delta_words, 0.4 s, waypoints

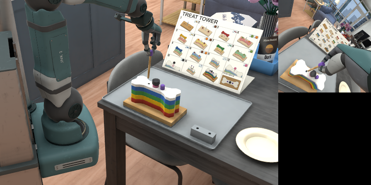R 56 565 1177, 0 100 0, 65 0 76, 4, tips 15 33 124, 16 60 126, 7 44 63. Base. Camera 834, 1 54 84, 100 -2 0

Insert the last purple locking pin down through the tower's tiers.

R left 2 down 73 away 4 tipaway 0 close 4t502513496i502488495m500500500 B500500500
